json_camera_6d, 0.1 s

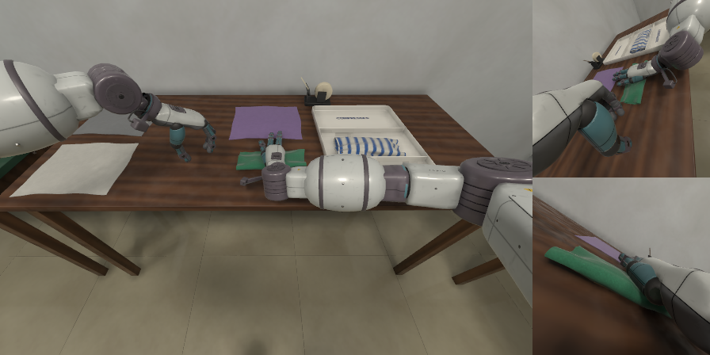R 28 -47 807, 3 25 97, 9 -97 24, 35, tips 72 128 92, 38 177 119, 6 190 126. L -210 -80 626, 0 66 75, -76 48 -43, 50, tips 21 -23 153, 30 -93 154, 6 -93 155. Base. Head 0 49. Camera 1321, 0 -66 -75
{"right": {"position": [0.028, -0.047, 0.807], "rotation": [-0.995, -0.083, 0.054, 0.094, -0.965, 0.245], "gripper": 0.035, "thumb": [0.072, 0.128, 0.092], "index": [0.038, 0.177, 0.119], "middle": [0.006, 0.190, 0.126]}, "left": {"position": [-0.210, -0.080, 0.626], "rotation": [0.645, 0.573, -0.506, -0.764, 0.483, -0.427], "gripper": 0.050, "thumb": [0.021, -0.023, 0.153], "index": [0.030, -0.093, 0.154], "middle": [0.006, -0.093, 0.155]}, "base": [0.000, 0.000, 0.000], "head": [0.003, 0.849]}

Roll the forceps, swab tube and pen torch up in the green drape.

{"right": {"position": [0.028, -0.035, 0.801], "rotation": [-0.995, -0.080, 0.056, 0.091, -0.967, 0.237], "gripper": 0.035, "thumb": [0.072, 0.128, 0.092], "index": [0.038, 0.178, 0.119], "middle": [0.006, 0.190, 0.126]}, "left": {"position": [-0.210, -0.080, 0.627], "rotation": [0.645, 0.573, -0.506, -0.764, 0.483, -0.427], "gripper": 0.050, "thumb": [0.021, -0.023, 0.153], "index": [0.030, -0.094, 0.155], "middle": [0.006, -0.094, 0.155]}, "base": [0.000, 0.000, 0.000], "head": [0.004, 0.848]}
